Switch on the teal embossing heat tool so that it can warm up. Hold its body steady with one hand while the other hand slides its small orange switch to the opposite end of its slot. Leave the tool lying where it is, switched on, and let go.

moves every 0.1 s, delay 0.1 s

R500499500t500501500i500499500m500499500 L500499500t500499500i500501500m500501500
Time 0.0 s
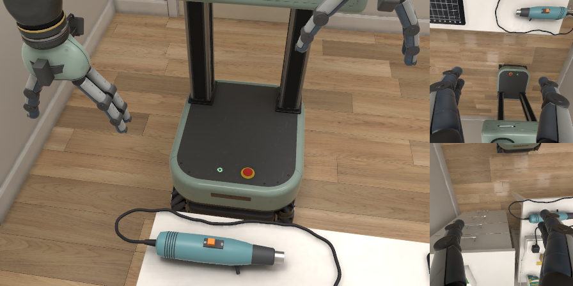C550 R444620365500600500599500485126t500425646i512574647m488574647e449565389 L548595373500600500401500515126t500575645i512426647m488426647e550544395

R503500498500503498500t500512500i500488500m500488500 L496502498t500488500i500512500m500512500
R507501495501507496500 L489505493499500500500t500488500i500512500m500512500
R513504490502513493500t500510499i500490499m500490499 L481511487498500499500t500490500i500511500m500511500
R517505486503517491500t500507499i500490499m500490499 L474515482497499499500t500493500i500511500m500511500
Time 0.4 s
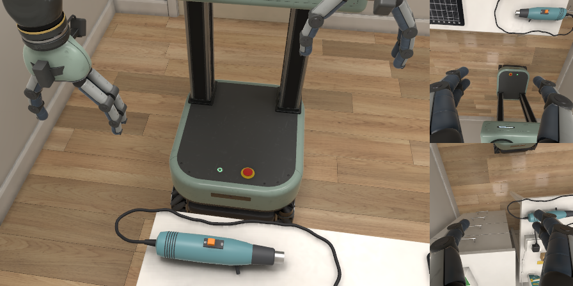C550 R445621364503600501598498480109t500436646i512562647m488562647e449565388 L546596371500600500401500515109t500564646i512437647m488437647e549545395

R521507484503520489500t500506500i500489500m500489500 L470518479496499499500t500494500i500511500m500511500
R522508483503522488500t500506500i500488500m500488500 L469519479496499499500t500494500i500511500m500511500
R522509484503522488500t500506500i500488500m500488500 L469520479496500499500t500494500i500511500m500511500
R521510483503522488500t500507500i500495500m500495500 L469521478496500500500t500493500i500511500m500511500
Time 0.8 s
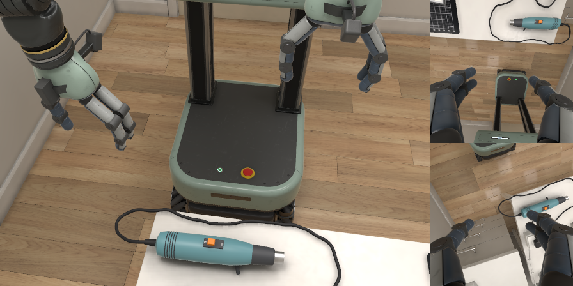C550 R452623359515599502590487458088t500444646i512549647m488549647e448567382 L537602364502600496401502514089t500556646i512450647m488450647e541549391

R520511484503522488500t500508500i500495500m500495500 L468522478496499500500t500492500i500511500m500511500
R520512483503522488500t500509500 L469522478496499500500t500491500i500512500m500512500
R519513484503522488500t500501500i500496500m500496500 L470523479496499499500t500491500i500512500m500512500
R519515484503522487500t500513500i500486499m500486499 L471523479496499499500t500491500i500506500m500506500
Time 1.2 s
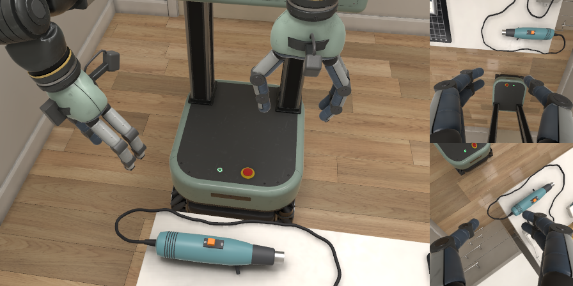C550 R459627353528596500574478436073t500453646i512543647m488543647e447571378 L526610357502600492401503513065t500547646i512464647m488464647e532555386

R518516485503523487500t500503500i500499500m500499500 L471524479496500499500t500491500i500506500m500506500
R517518485503523488500t500503500i500499500m500499500 L472525478496500499500t500489499
R516519485503522488500t500498499i500506500m500506500 L472526479496500499500t500499499i500502499m500502499
R515520486503522488500t500499500i500504500m500504500 L474527479496499500500t500490498i500510498m500510498
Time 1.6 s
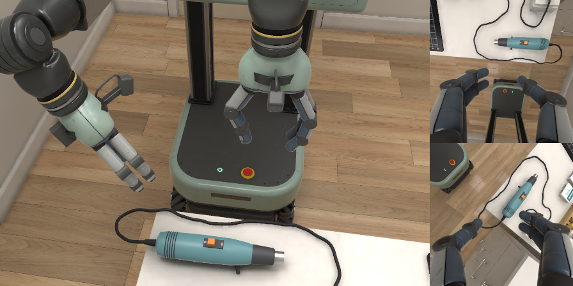C550 R466633348541591495552472419063t500458646i512538646m488538646e446579375 L517618349504599488401505513047t500535646i512471647m488471647e523562381

R513522487503522488500t500499500 L474528480496499500500t500495500i500501500m500501500
R512522487503522488500 L476529480496499500500
R511524488503522488500 L476531480496499499500t500495500i500502500m500502500
R510524488503522488500 L478532480496499499500t500499500i500498500m500498500
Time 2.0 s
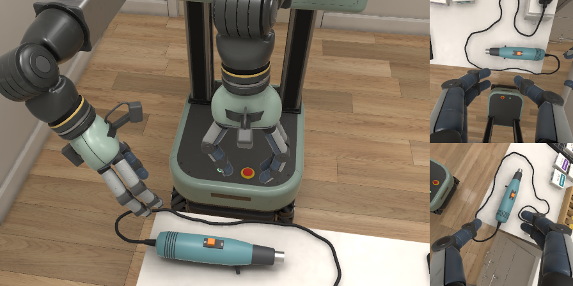C550 R471640343551585487526471408068t500457646i512542646m488542646e445588375 L508628342505599484401506511039t500530645i512474647m488474647e515571376

R508525490503522488500 L481532482496500499500
R507523491503520489500 L484530484
R505520494502517491500 L487525487497500500500i500499500m500499500
R503514495502512493500 L491519490
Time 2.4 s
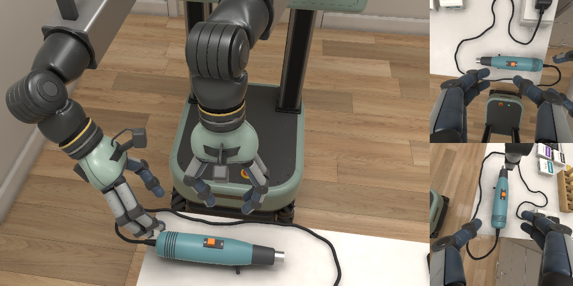C550 R473649339557579477499473404068t500457646i512542646m488542646e444598377 L502639336506598480401508511039t500529645i512472646m488472646e508580372

R502508497501508496500 L495512494
R501503499
hold
hold
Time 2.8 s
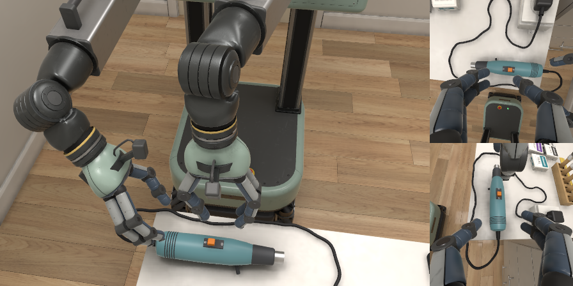C550 R474652338559576473488474404068t500457646i512542646m488542646e444603379 L500643334506598479401508510039t500529645i512472646m488472646e506585370

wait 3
L501498501
L501497501
hold
hold
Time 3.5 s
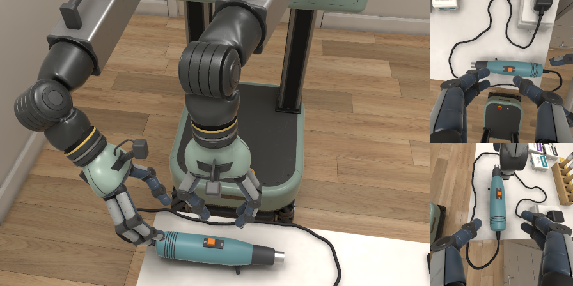C550 R474652338559576473488474404068t500457646i512542646m488542646e444603379 L500643334506598479401508510039t500529645i512472646m488472646e506585370

hold
R502507500 L500505500
R503516500 L499511500
R505526499 L497517499
R505531498t500505500i500495500m500495500 L496520499499500500500
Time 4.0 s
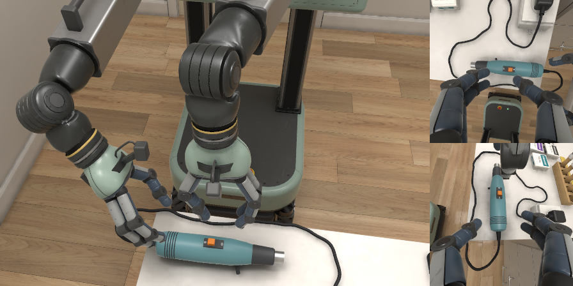C550 R474654338559576473488474404068t500457646i512542646m488542646e444605379 L500644334506598479401508510039t500529645i512472646m488472646e506586370

R505533497 L496522499
R505531496t500505500i500495500m500495500 L496523499
R504525496t500505500i500495500m500495500 L496521498
R503517497t500505500i500495500m500495500 L496517498
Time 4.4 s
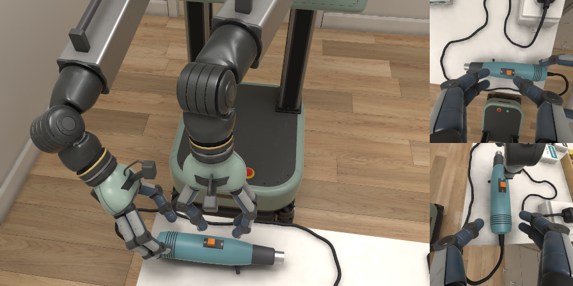C550 R476664337559576473488474404059t500461646i512538646m488538646e445614378 L499652333506597478401508510039t500529645i512472646m488472646e505592370

Rt500505500i500495500m500495500 L497513499
R501503499t500505500i500495500m500495500 L498508499
Rt500505500i500495500m500495500
R500499500t500505500i500495500m500495500
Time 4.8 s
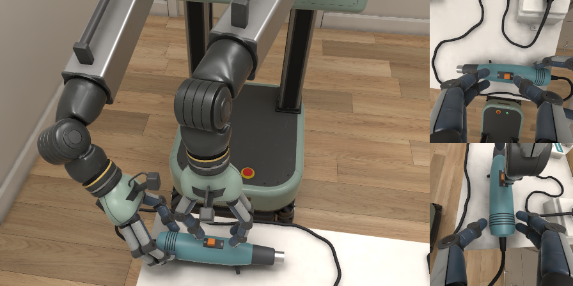C550 R477669336559576473488474404047t500467646i512532647m488532647e446618377 L498657333506597478401508510039t500529645i512472646m488472646e504597369

Rt500505500i500495500m500495500
Rt500505500i500495500m500495500
Rt500502500i500495500m500499500
Rt500506498i500496499m500496499
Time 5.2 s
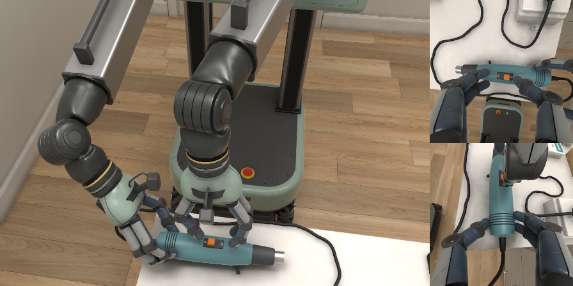C550 R477669336559576473488474404037t500473646i512527647m488527647e446618377 L498657332506597478401508510039t500529645i512472646m488472646e504597369

Rt500512496i500492498m500491498 L500500501
Rt500517494i500488496m500487496 L501502501
L502504501
Rt500517495i500487497m500486497 L504505500
L506504500
L507503500
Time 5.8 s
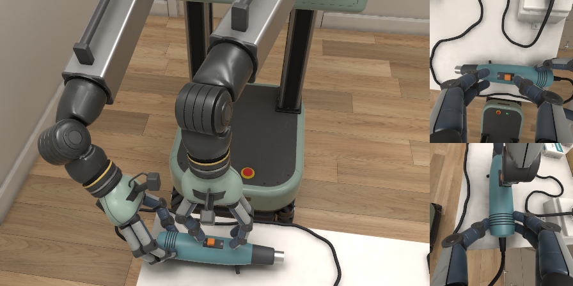C550 R477669336559576472488474404035t500474645i512526646m488526646e446618377 L498659333506597478401508510039t500529645i512472646m488472646e504598369

L507501500
L508500499
L508499499
L510499499500500499500
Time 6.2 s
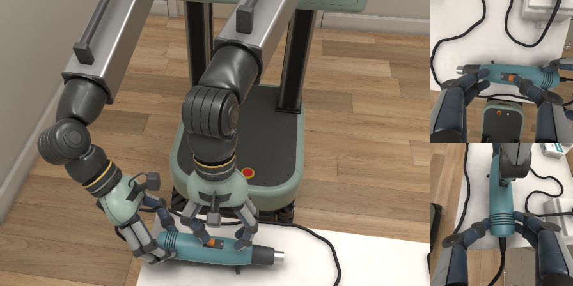C550 R477669336559576472488474404035t500474645i512526647m488526647e446618377 L500660333506597478401508510039t500529645i512472646m488472646e506599369

L509499499
hold
Lt500498500
hold
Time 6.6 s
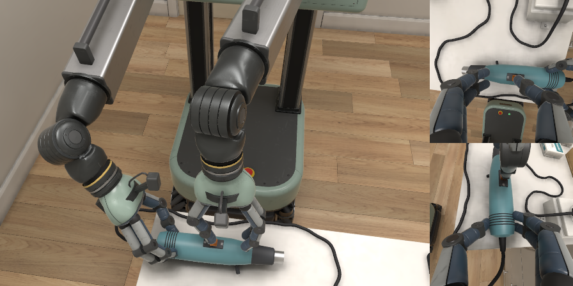C550 R477669336559576472488474404035t500474645i512526647m488526647e446618377 L503659332506597478401509510040t500530645i512472646m488472646e508599369

Lt500499501
hold
Rt500513496i500491497m500490497 L500499500
Rt500504499i500497499m500496499 L500496500
Rt500499500i500501500m500501500 L501491500
Rt500497500i500503500m500503500 L502482501t500501500
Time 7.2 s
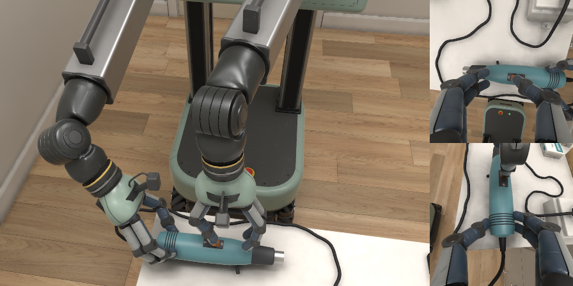C550 R477669336559576472488474404036t500474645i512526647m488527647e446618377 L503659332506597478401509510038t500528646i512472646m488472646e508599369

R500498501t500495500i500505500m500505500 L503475503
R499492502t500483500i500517500m500516500 L507468505
R498484504t500485500i500514500m500513500 L510464506t500505499i500495500m500495500
R494471508t500491500i500509500 L515462508t500517499i500483500m500483500
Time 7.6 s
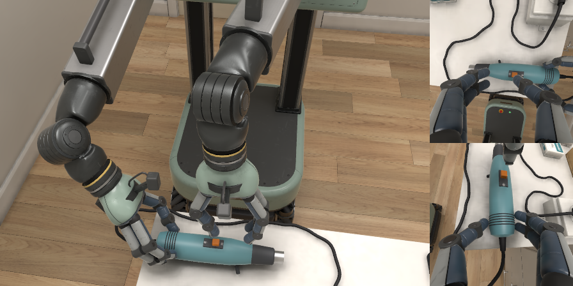C550 R477669336559576473488474404050t500466646i512533647m488533647e446618377 L504652333507597478401509510039t500529646i512472646m488472646e509593370

R491461511t500496500i500504500m500504500 L518462510t500528500i500472500m500472500
R487453515t500487500i500514500m500514500 L521465512t500534500i500466500m500466500
R484451516t500475500i500525500m500525500 L522467513t500528501i500470500m500470500
R481452518t500473500i500528499m500529499 L521472512t500516500
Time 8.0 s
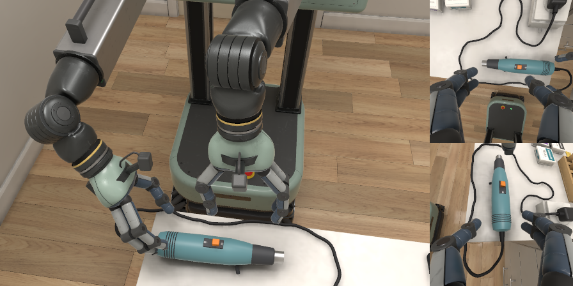C550 R474658339559576472488474404075t500453646i512546647m488545647e444608380 L509640336506597478401509510093t500556646i512446648m488446648e514583373

R480456517i500519499 L519477511t500507499i500491499m500491499
R483465515t500493500i500509499m500509499 L515483508t500504499
R487475511t500497499 L511488506
R492486506
